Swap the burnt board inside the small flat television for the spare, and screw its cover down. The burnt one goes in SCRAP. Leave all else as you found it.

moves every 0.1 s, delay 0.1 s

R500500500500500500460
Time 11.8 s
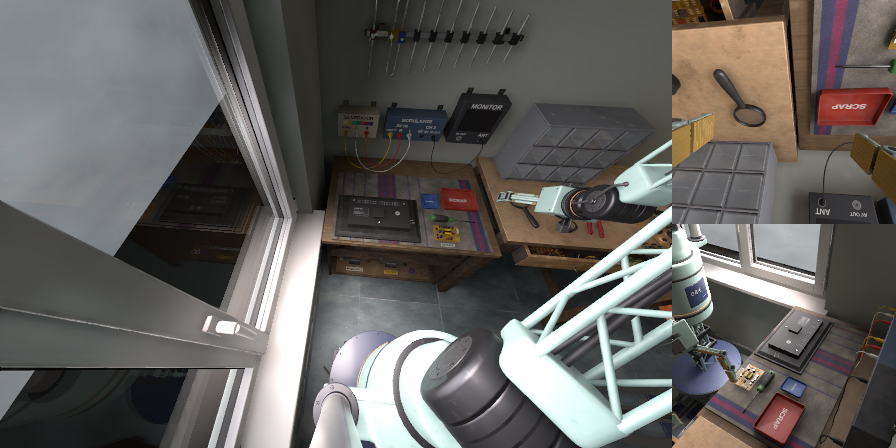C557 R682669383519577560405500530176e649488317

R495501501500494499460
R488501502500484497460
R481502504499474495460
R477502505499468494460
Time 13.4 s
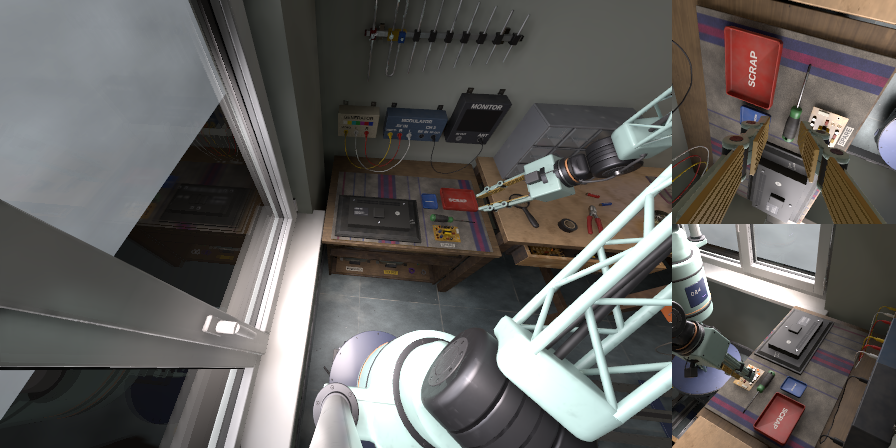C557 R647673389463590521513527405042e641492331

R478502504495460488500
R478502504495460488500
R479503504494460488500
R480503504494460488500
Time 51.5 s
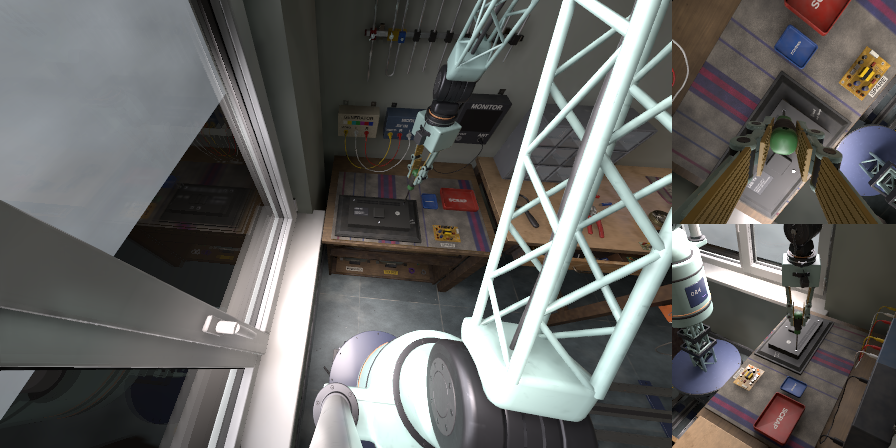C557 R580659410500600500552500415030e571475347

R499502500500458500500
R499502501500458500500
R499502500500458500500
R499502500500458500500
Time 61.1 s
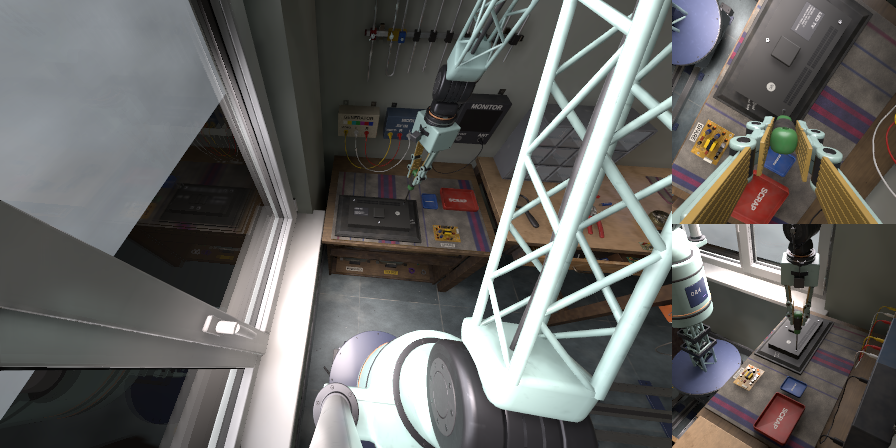C557 R579659409500600500468500595030e570474346

R500497500500533500500
R500500501500540500500
R500500501500541500500
R500499501500541500500
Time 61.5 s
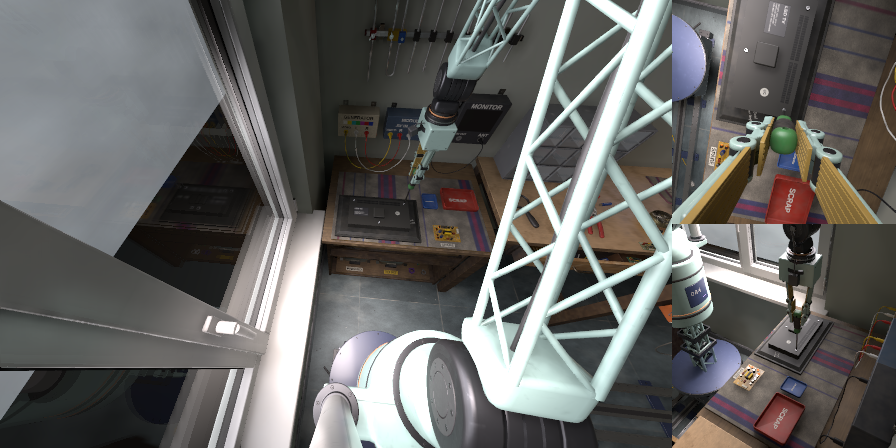C557 R579658409500600500515500599030e570474346

R500500500500541500500
R500500500500541500500
R500500501500542500500
R500499501499542500500
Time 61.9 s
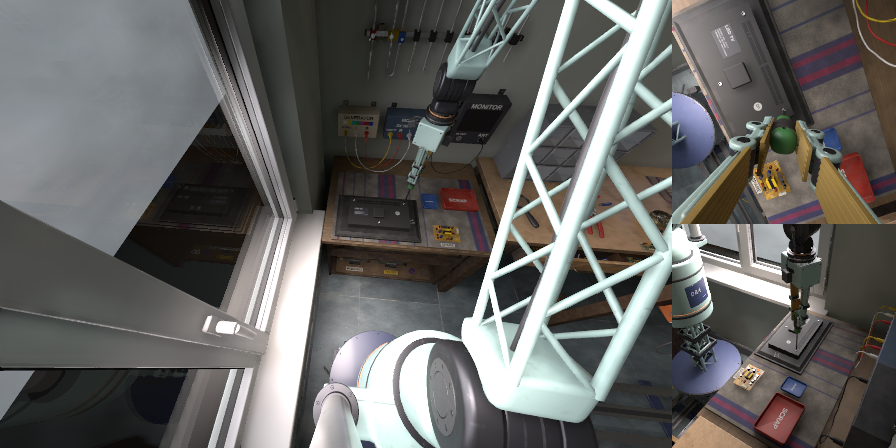C557 R579658409500600500570500571030e570474346

R500500501499541500500
R500500500500541500500
R501500500501541500500
R501500500501542500500
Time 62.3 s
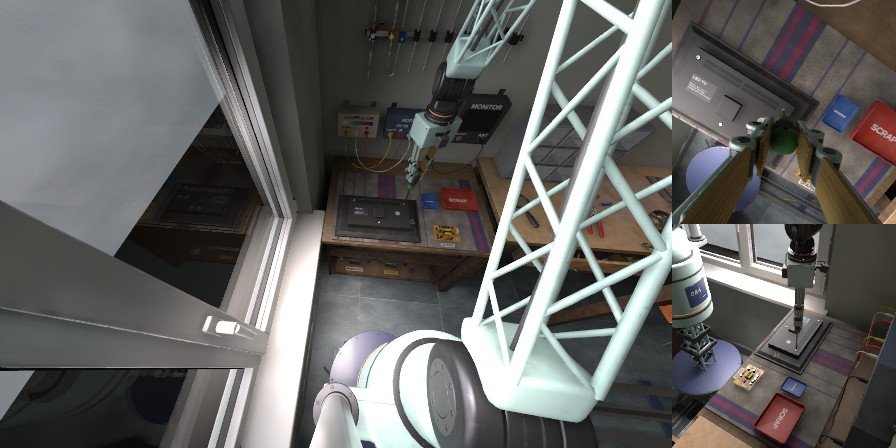C557 R579658410500600500599500517030e570474346

R501500500500542500500
R501500500499541500500
R501499500500541500500
R501500500500541500500
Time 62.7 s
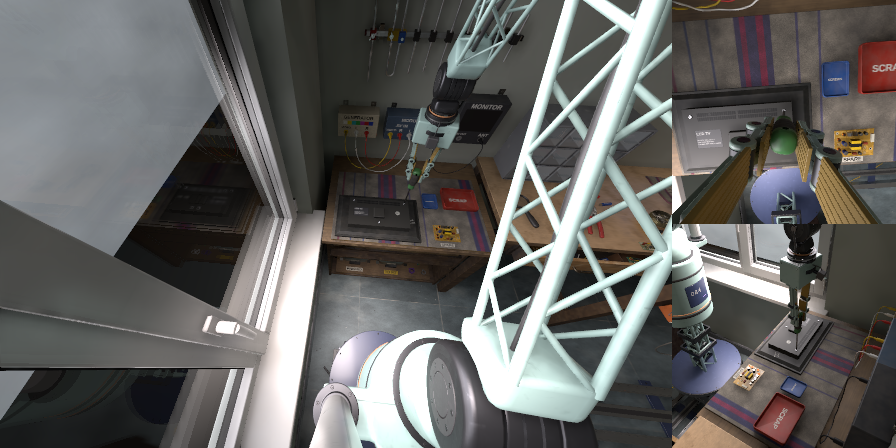C557 R580658410500600500593500463030e570474347

R500499500500542500500
R500500500500542500500
R500500499500541500500
R501500499500541500500
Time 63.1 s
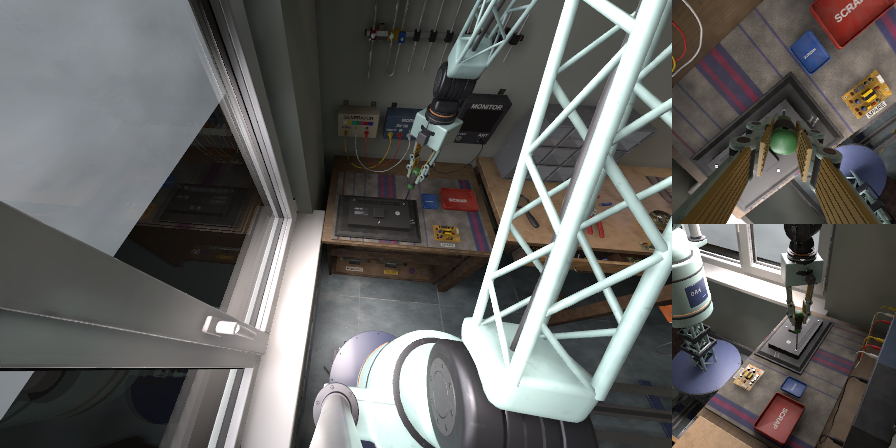C557 R580658410500600500547500411030e570474346

R501500500500541500500
R500500500500541500500
R500500499500541500500
R500499499500542500500
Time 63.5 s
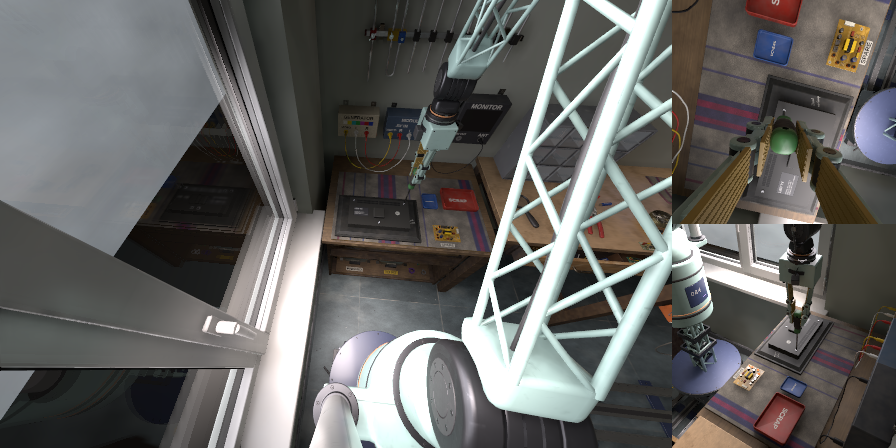C557 R580658409500600500487500401030e571474346

R500499499501542500500
R500500499500541500500
R500500499500541500500
R499500500500542500500
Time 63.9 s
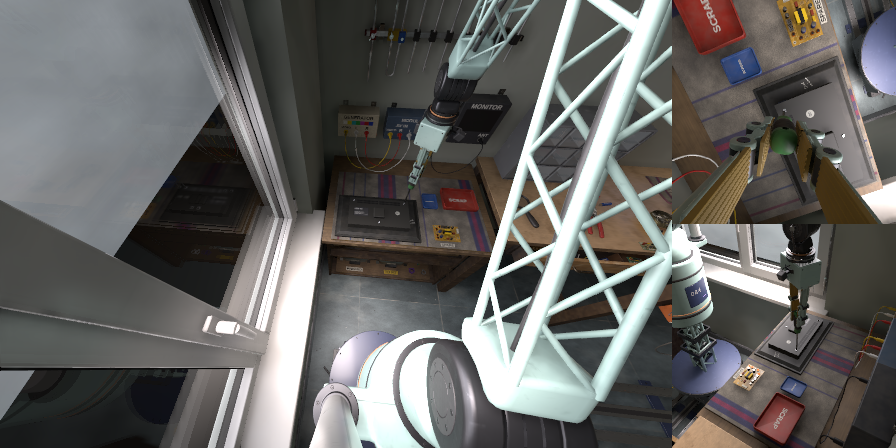C557 R580658409500600500431500427030e571474346

R499500499500542500500
R499502499500541500500
R500503500500530500500
R500505500500511500500
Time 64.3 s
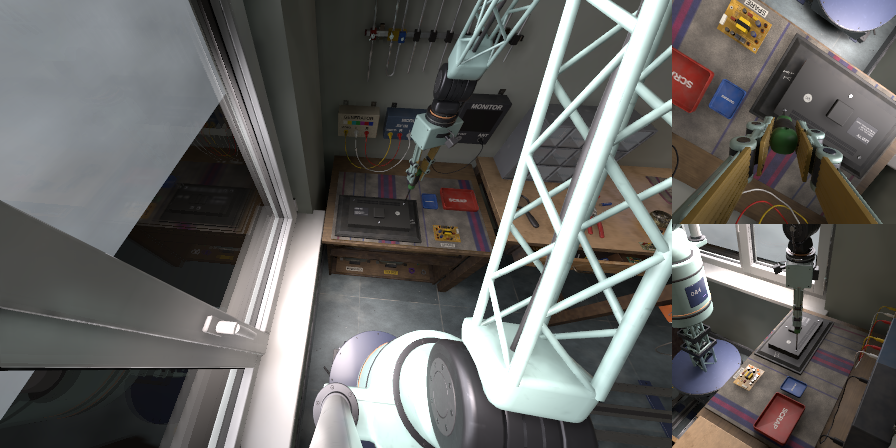C557 R580658409500600500402500480030e570474347

R500504500500490500500
R501503500500472500500
R501502500500462500500
R501502501500458499500
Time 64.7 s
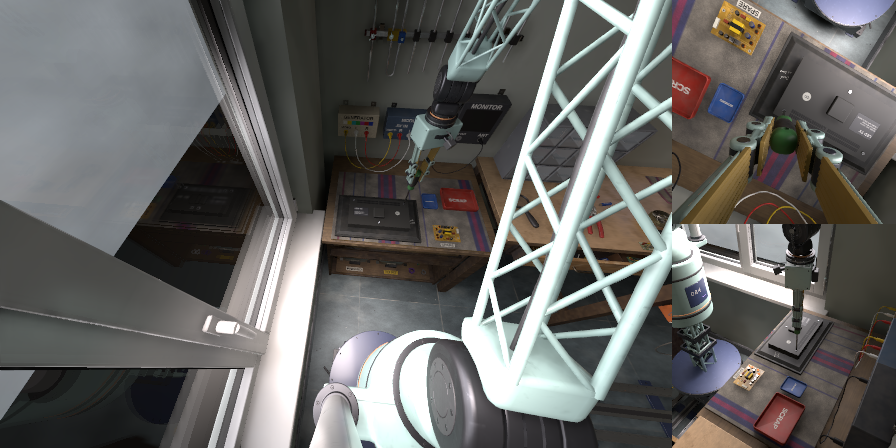C557 R580659409500600500406500466030e571474347

R500502501500458499500
R500502501500458500500
R501502500501458500500
R500502500501458500500
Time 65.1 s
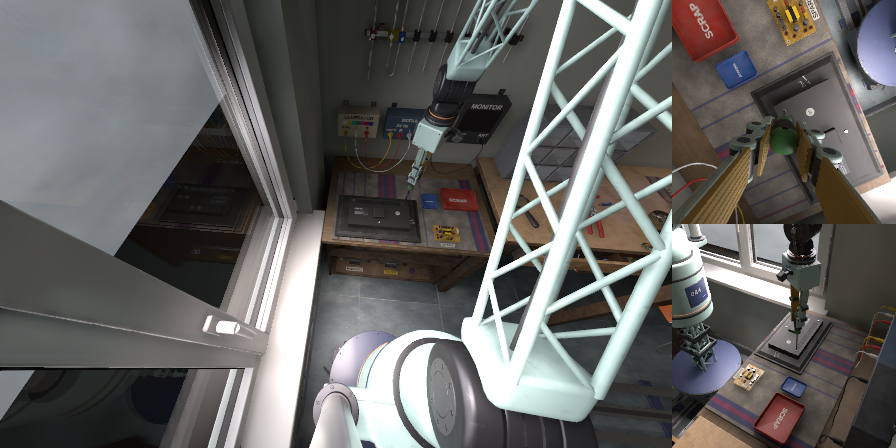C557 R580659409500600499449499414030e571474347

R500502501500458500500
R500502502500457499500
R500502501501458500500
R500502500501458500500
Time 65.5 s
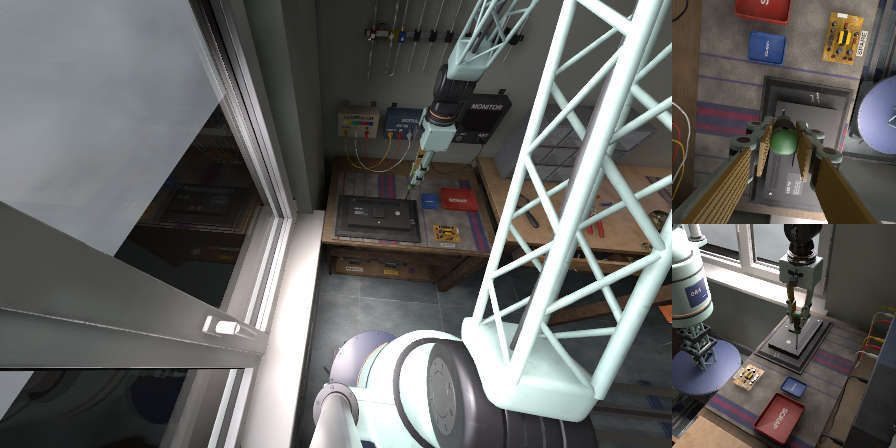C557 R580659410500600500509500400030e571475347

R500502501500458500500
R499502501500458500500
R499502500501458500500
R499502501500458500500
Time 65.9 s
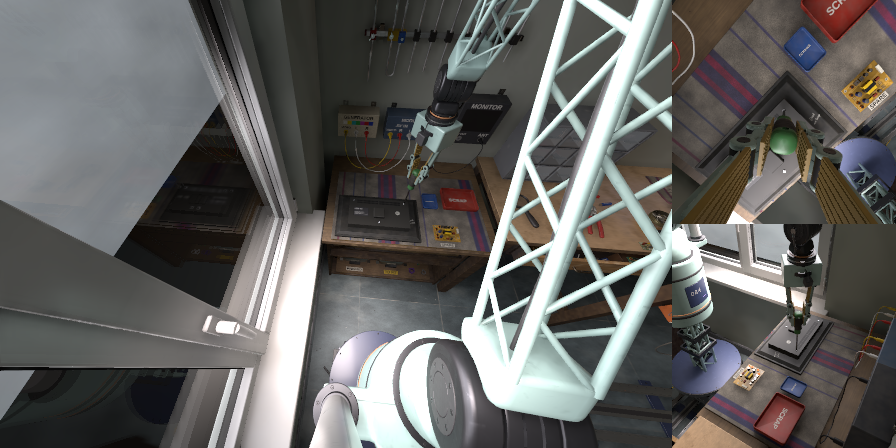C557 R580659410500600500558500419030e571475347

R499502501500458500500
R499502500500458500500
R499502500501458500500
R499502500500458500500
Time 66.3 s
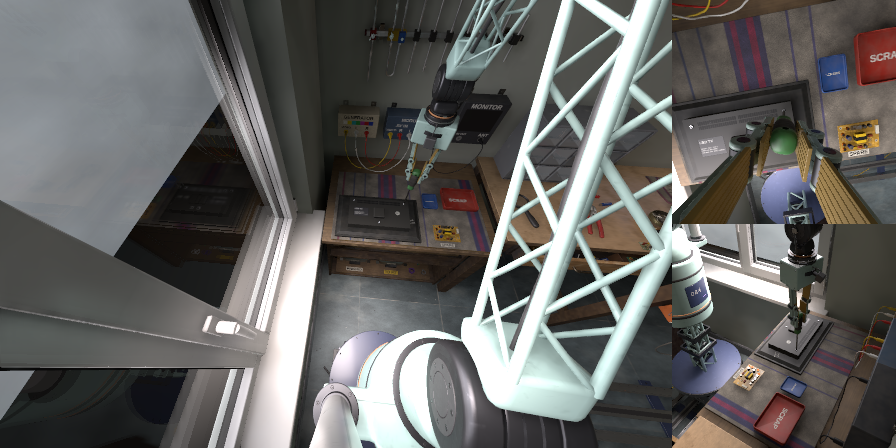C557 R579659410500600500597500475030e570475347

R499502500500458500500
R500502499500458500500
R500502499500458500500
R500502500500458500500
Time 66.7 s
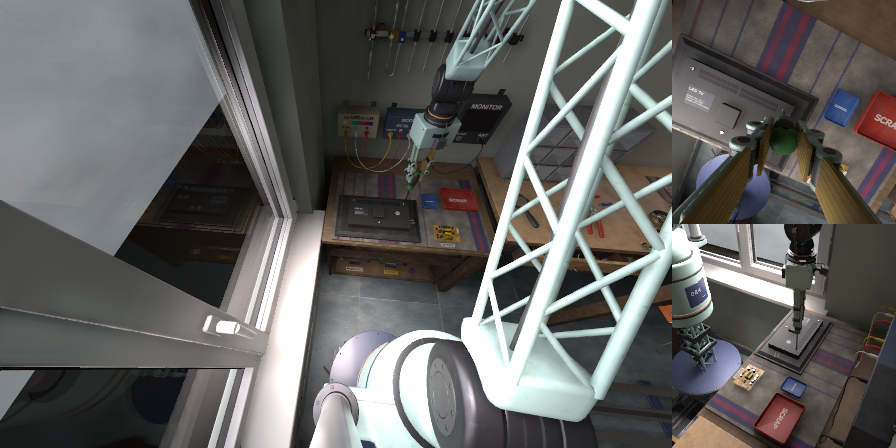C557 R579659410500600500593500536030e570475347

R499502499500458500500
R499502499500458500500
R500502499500458500500
R500502499500458500500
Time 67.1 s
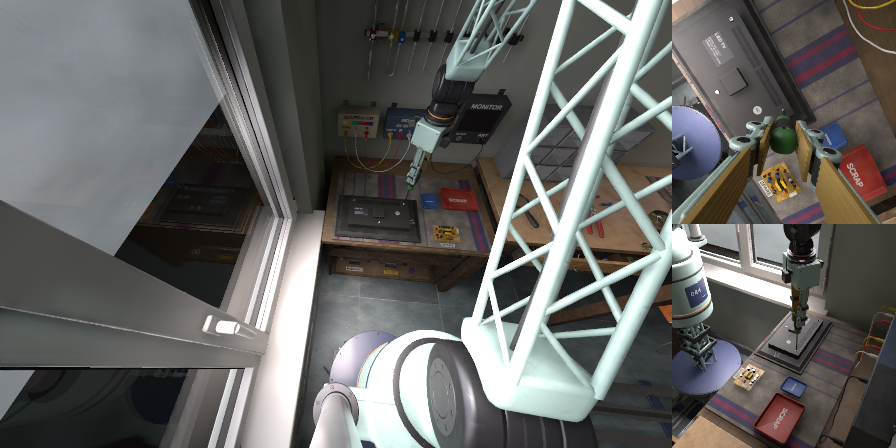C557 R579659410500600500555500583030e570474347

R500502499500458500500
R500502499500457500500
R500502499500457500500
R500502499500461500500
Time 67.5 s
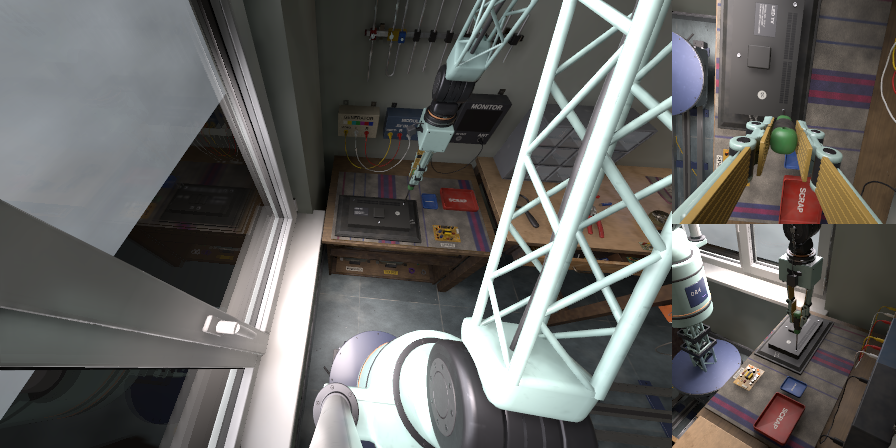C557 R579659409500600500496500600030e570474347

R500503499500476500500
hold
R500503500500498500500
hold
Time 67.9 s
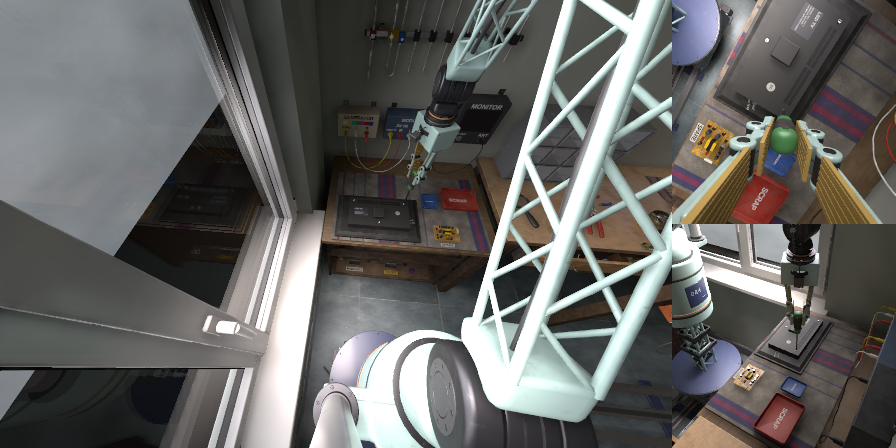C557 R579659409500600500468500595030e570474347

R500502500
R500499500
R500496500500502500500
R500495500500517500500
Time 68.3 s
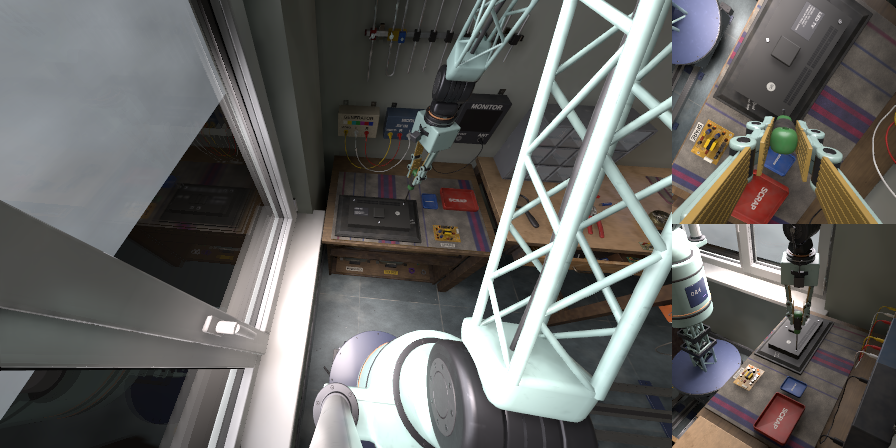C557 R579658409500600500468500595030e570474346

R500497501500533500500
R500500501500540500500
R500500501499541500500
R500499500500541500500
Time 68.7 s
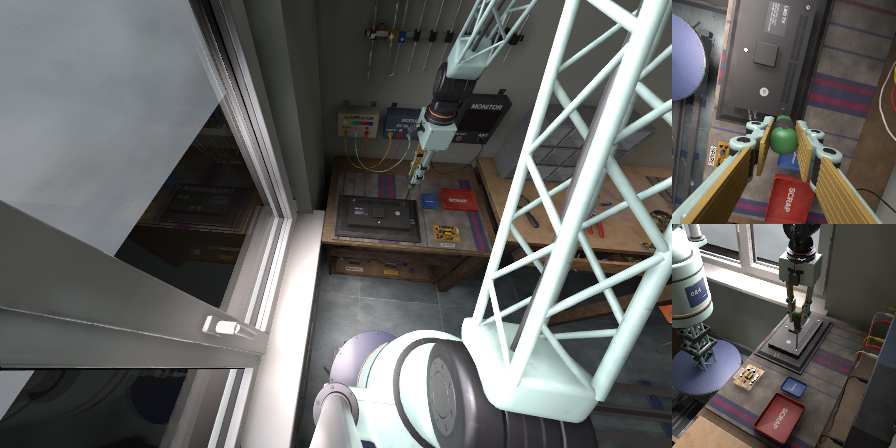C557 R579658409500600500515500599030e570474346

R500500501500542500500
R500500501500541500500
R500500501500541500500
R500500500500542500500
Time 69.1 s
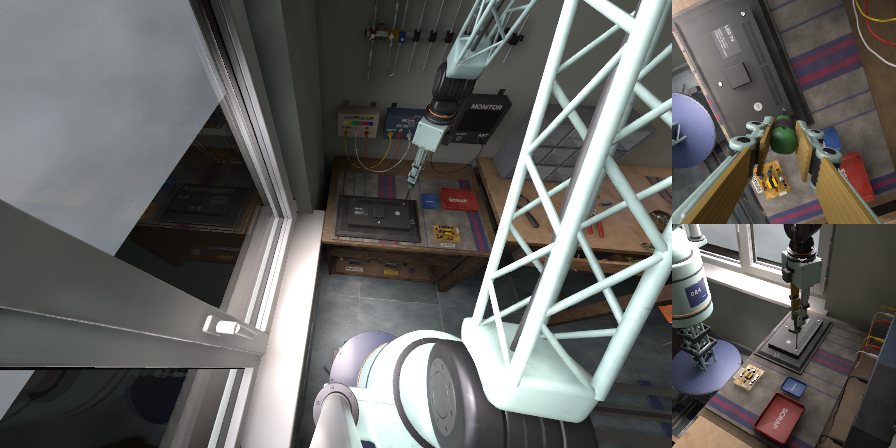C557 R579658410500600500570500571030e570474346

R501499500500541500500
R501500501500541500500
R501500501500542500500
R501500500500541500500
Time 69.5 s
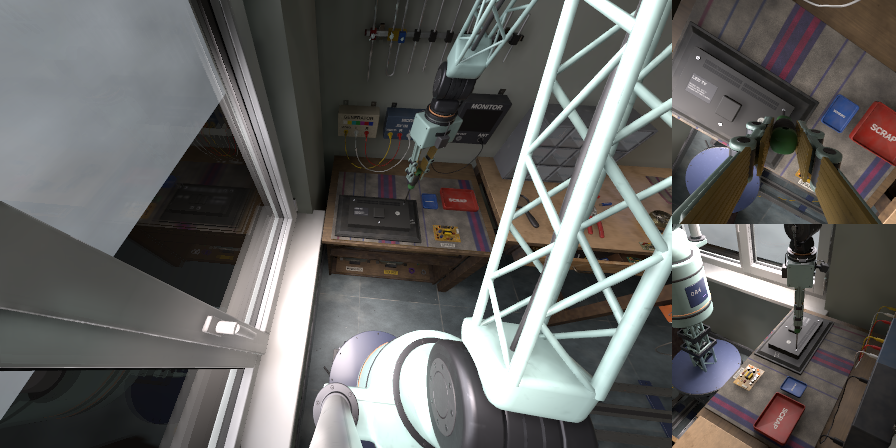C557 R579657410500600500597500524030e570474346

R501499500500541500500
R500499500500541500500
R500500500500542500500
R501500500500542500500
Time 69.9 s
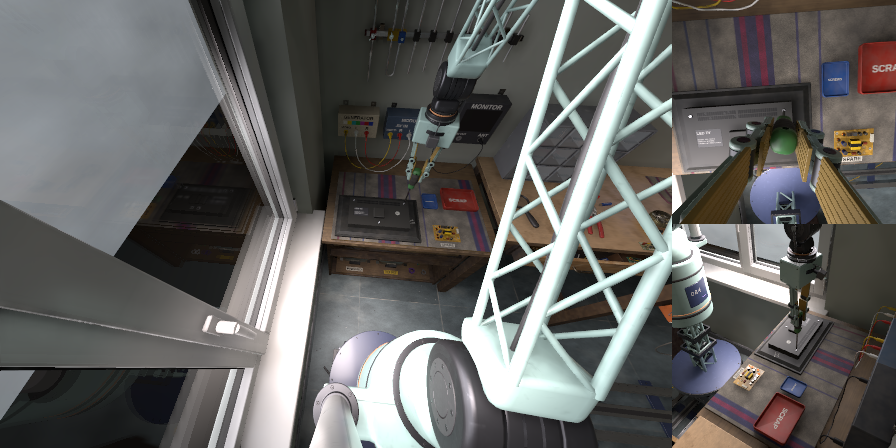C557 R579657410500600500590500456030e570474346

R501500500500541500500
R501500500500541500500
R500500499500542500500
R500499499500541500500
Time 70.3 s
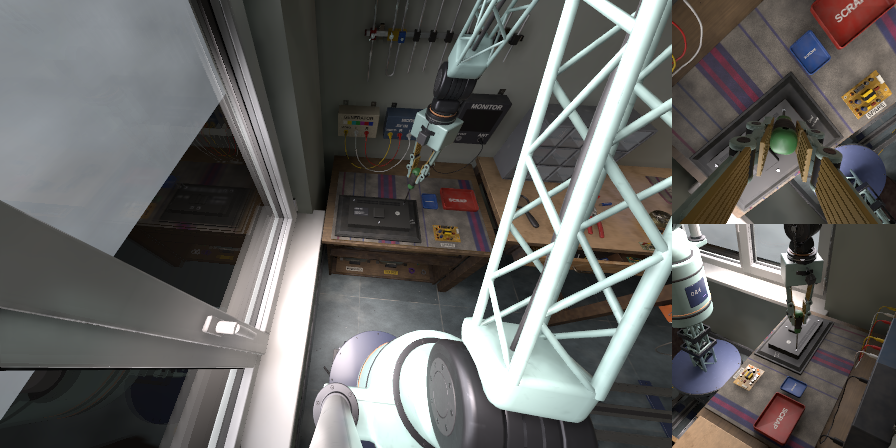C557 R580657410500600500547500412030e570474346

R500500499500541500500
R500500499500542500500
R500500499500542500500
R500499499500541500500
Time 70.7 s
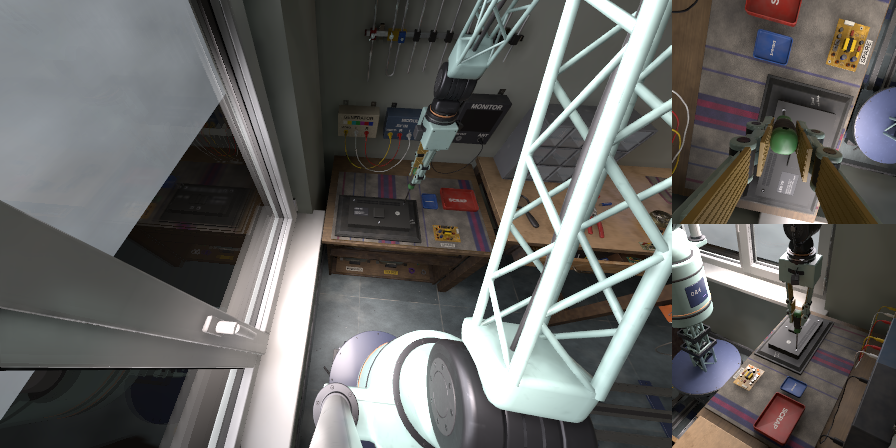C557 R580657409500600500486500401030e570474346

R500500500500541500500
R500500500500541500500
R500500499500542500500
R500500499500542500500
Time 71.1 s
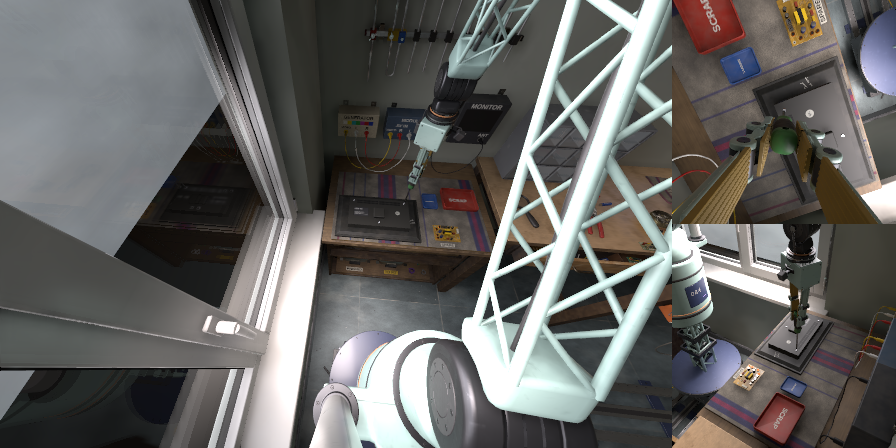C557 R580657409500600500431500428030e571474346

R499500499500541500500
R499502500500541500500
R500503500500531500500
R500505500500511500500
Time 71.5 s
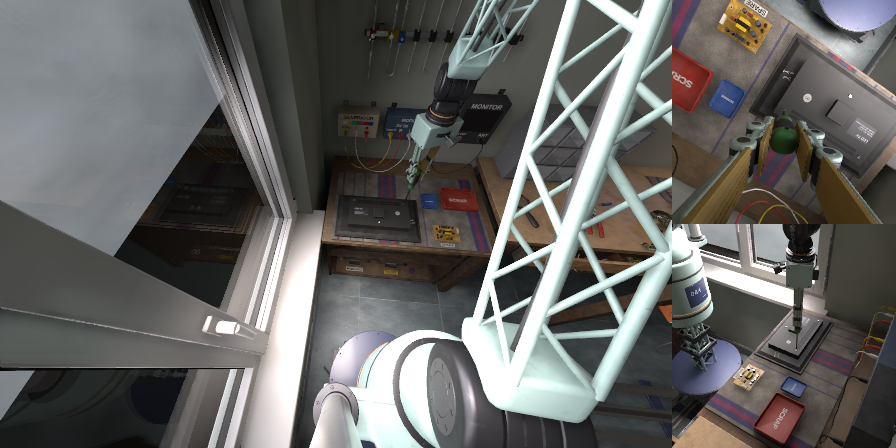C557 R580658409500600500402500480030e571474347

R500504500500490500500
R500502500500473500500
R501502500500462500500
R501502500500458500500
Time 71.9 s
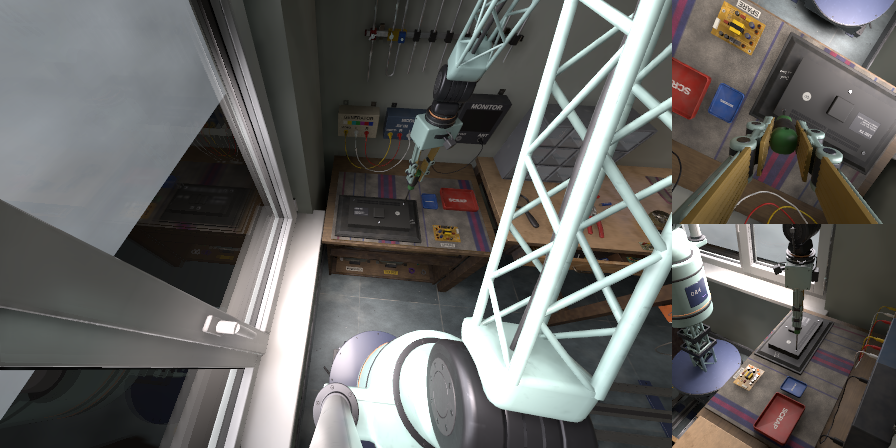C557 R580659409500600500406500467030e571474347

R501502500501458500500
R500502501500458499500
R500502501500458499500
R500502501500458499500
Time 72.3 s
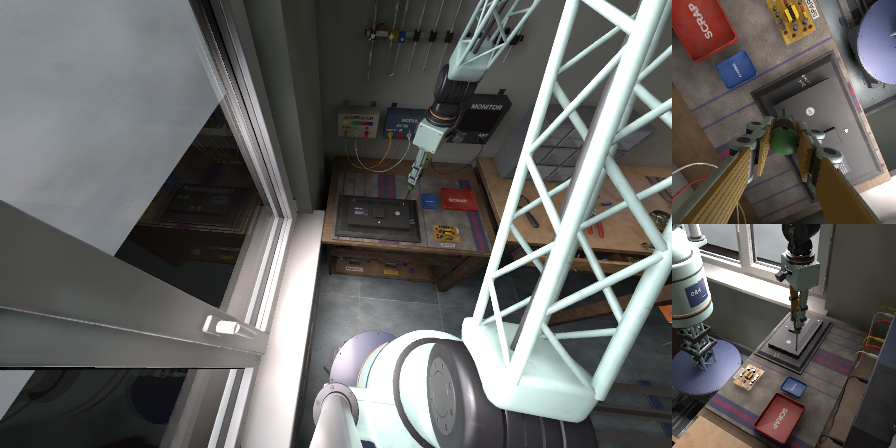C557 R580659409500600500448500414030e571474347

R500502500501458500500
R500502500500458500500
R500502501500458500500
R500502501500458500500
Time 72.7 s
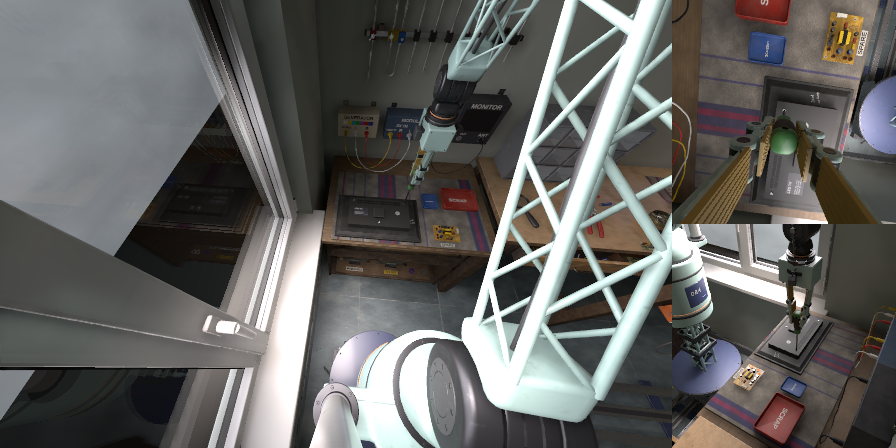C557 R580659410500600500507500400030e571474347

R500502500500458500500
R499502501500459500500
R499502500500459500500
R499502500500458500500
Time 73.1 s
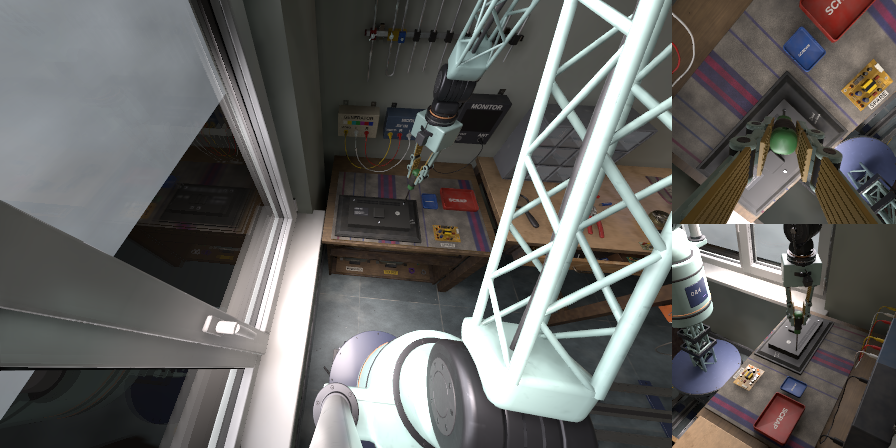C557 R580659410500600500563500422030e571475347

R499502500501457500500
R499502500500458500500
R500502501500459500500
R500502500500459500500
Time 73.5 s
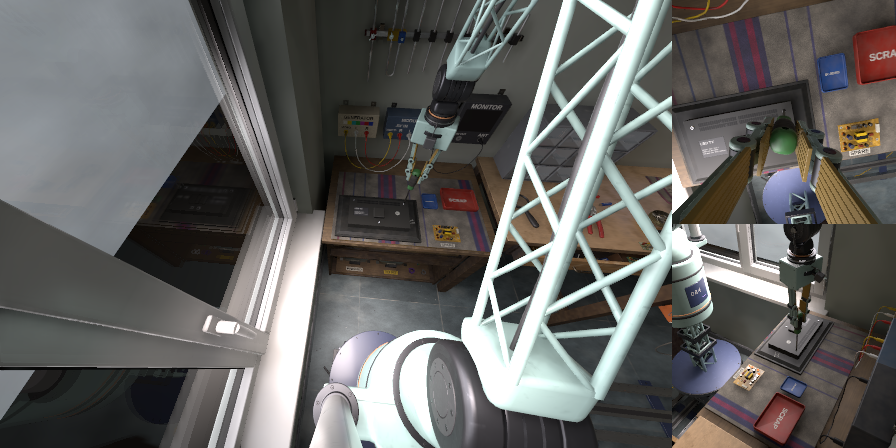C557 R579659410500600500596500473030e570475347

R499502500501459500500
R499502500500458500500
R499502500500457500500
R500502499500458500500
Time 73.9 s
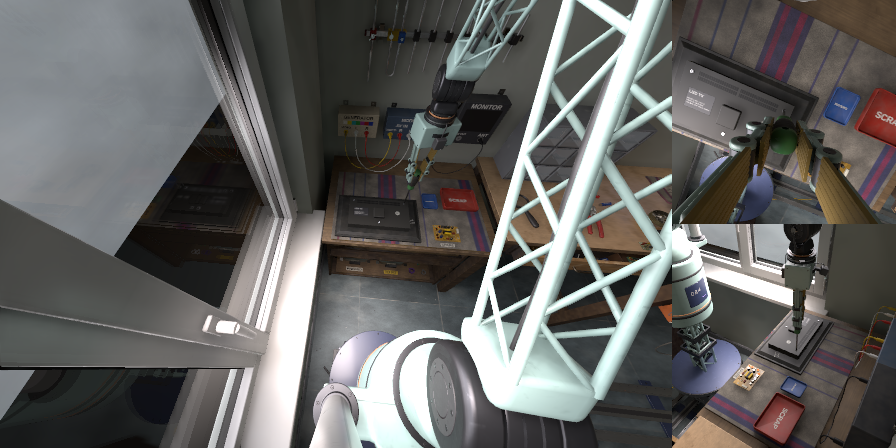C557 R579659410500600499594500533030e570475347

R499502499501459500500
R500502500500459500500
R500502500500458500500
R500502499500458500500
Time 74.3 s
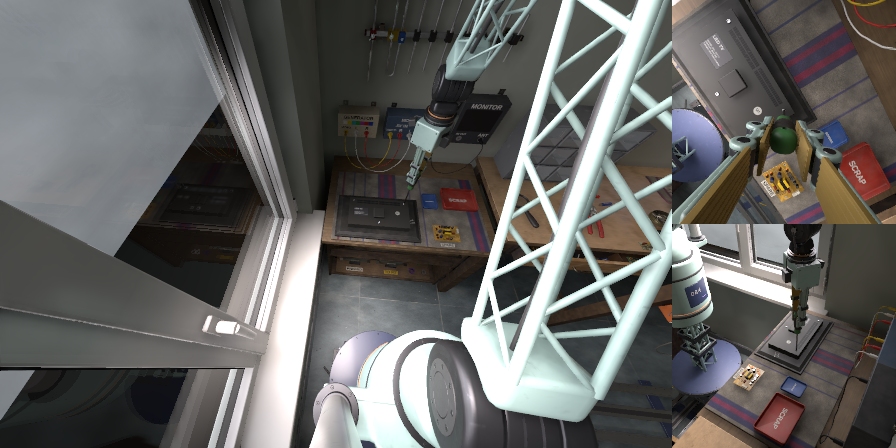C557 R579659410500600500564500577030e570474347

R500502499500458500500
R500502499500458500500
R500502499500458500500
R500502499500458500500
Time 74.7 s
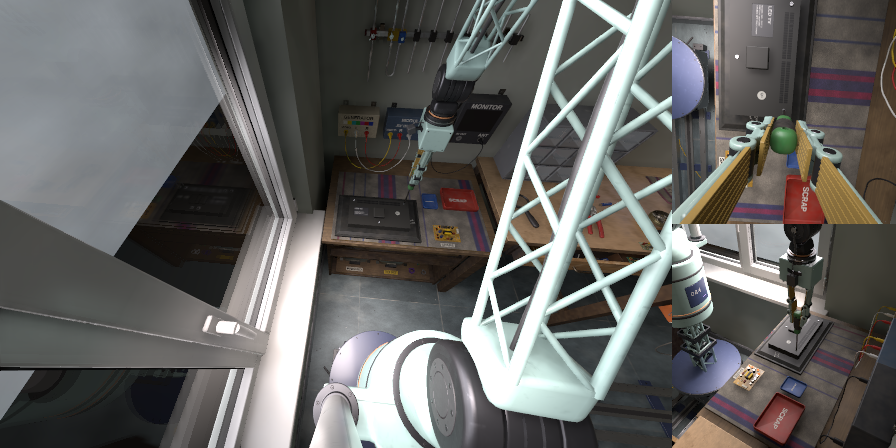C557 R579659409500600500500500600030e570474347

R500502499500459500500
R500502499500458500500
R501502499500458500500
R501502500500458500500
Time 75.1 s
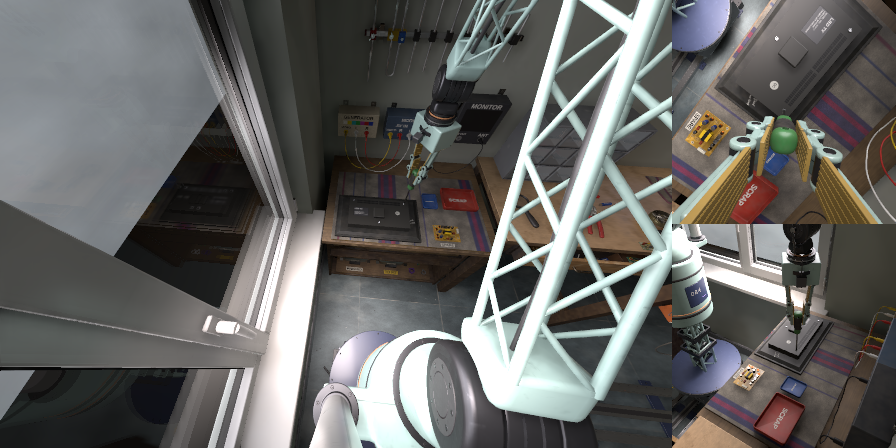C557 R579659409500600500443500582030e570474347

R501502500500458500500
R500502499500468500500
R500502499500484500500
hold
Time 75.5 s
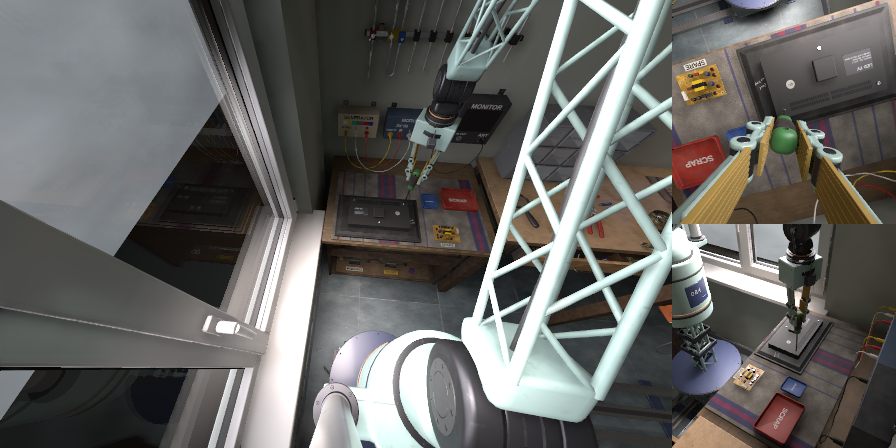C557 R579659409500600500410500544030e570474347

R500502500500499500500
hold
hold
R500497500500508500500
R499491500500517500500
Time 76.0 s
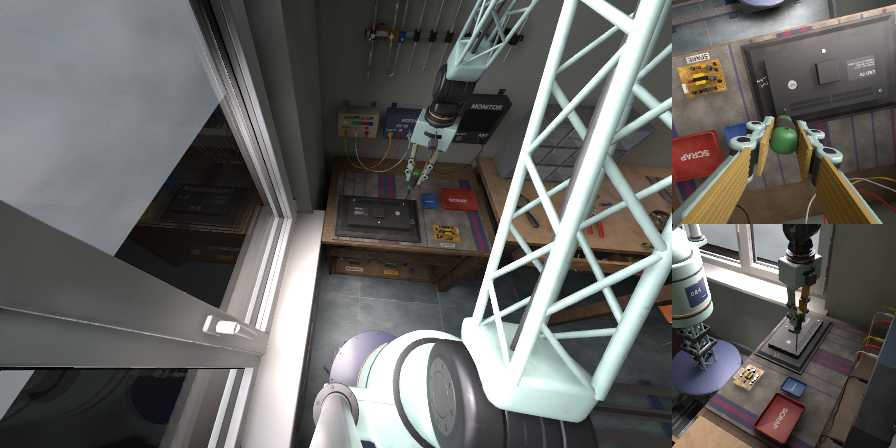C557 R579659409500600500410500544030e570474346

R499488500500527500500
R499489500500535500500
R498491501500539500500
R496491501500539500500
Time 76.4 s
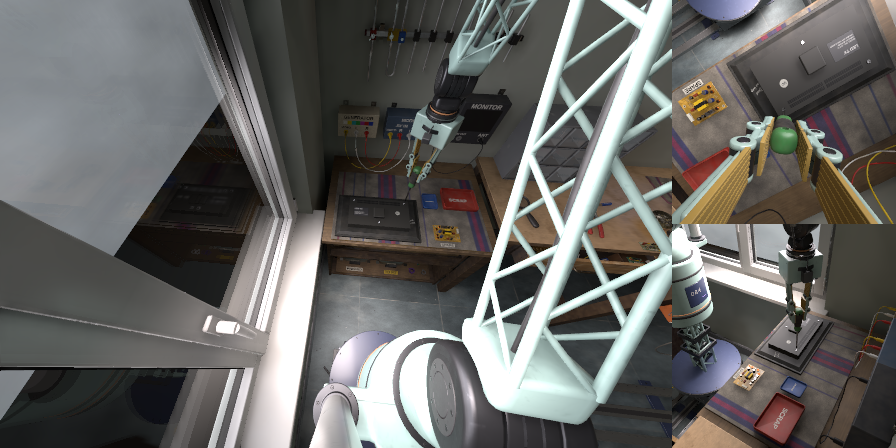C557 R579654409500600500438500578030e569471343

R494493501500539500500
R492495501499539500500
R490496501499539501500
R488498502500538500500
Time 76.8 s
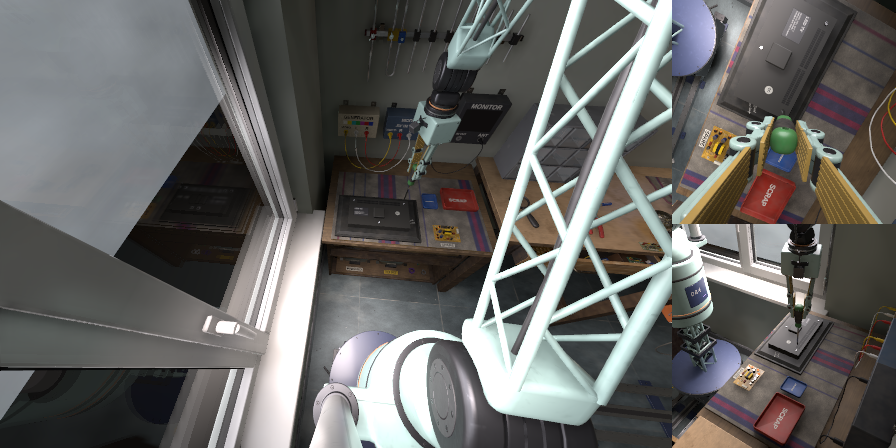C557 R576651409500600500492500600030e567470342

R486499502500538500500
R484500502500537500500
R482500502500537501500
R481500502500537501500
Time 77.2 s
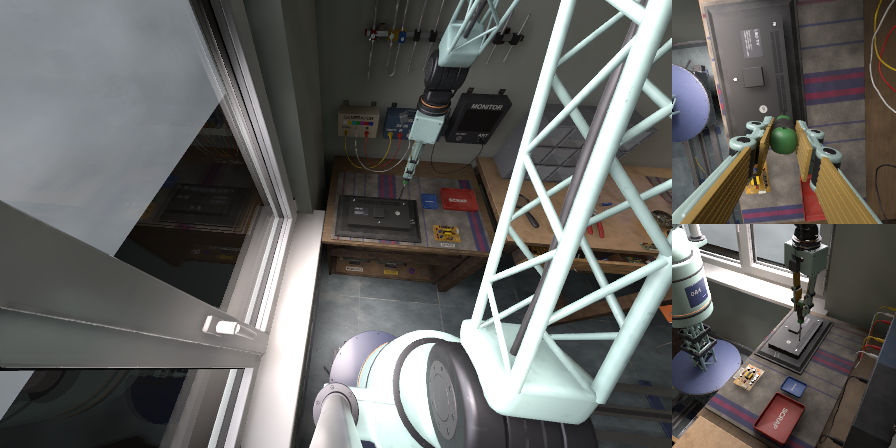C557 R570651410500600500546500589030e563470343

R480500501500537501500
R478500502500537500500
R477500502500537500500
R476500502500536501500
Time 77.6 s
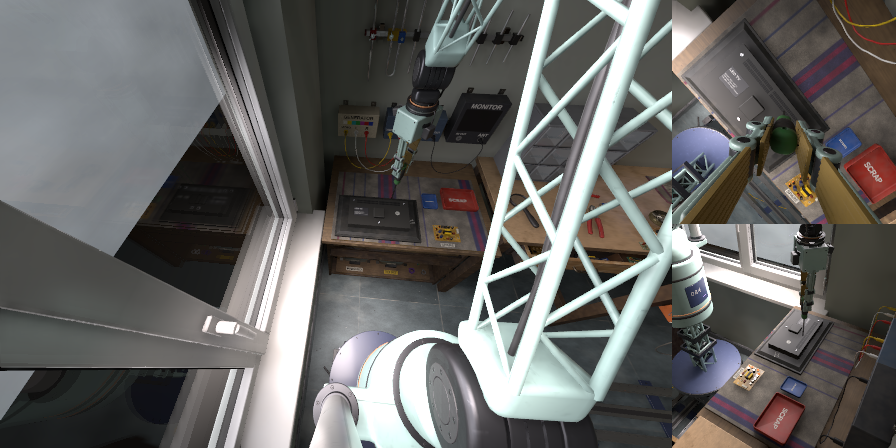C557 R561651411500600500586500550030e557470343

R476499502500536501500
R476499502500536501500
R476500502500536501500
R476500501500537501500
